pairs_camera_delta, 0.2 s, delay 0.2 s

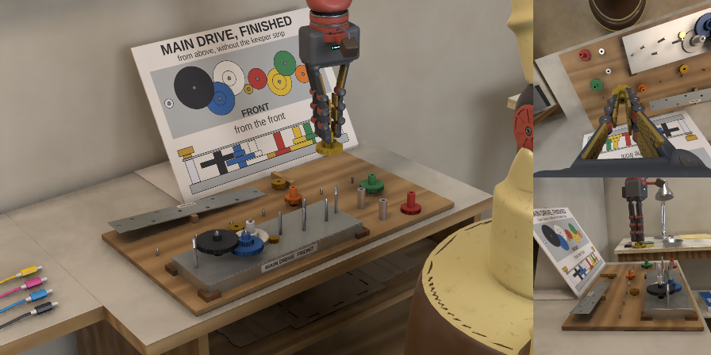R 108 -87 1527, 3 90 43, -93 19 -33, 11. Camera 732, -3 -90 -43

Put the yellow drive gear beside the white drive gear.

position x=-36 y=+48 z=-97 rotation rx=-0.6 ry=+0.0 rz=+0.0 grip=-11
